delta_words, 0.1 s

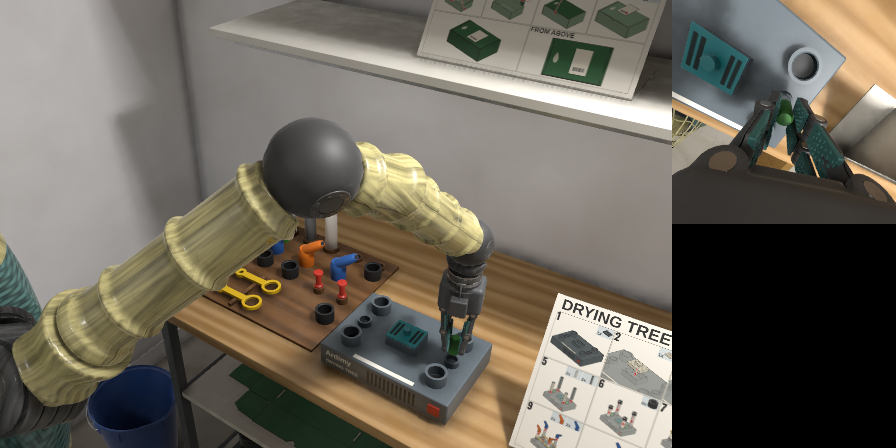R 233 859 927, -1 100 0, 95 1 -33, 19. Camera 988, 0 54 84, 100 0 0

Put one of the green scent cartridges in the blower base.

R right 1 down 10 tipaway 0 close 9
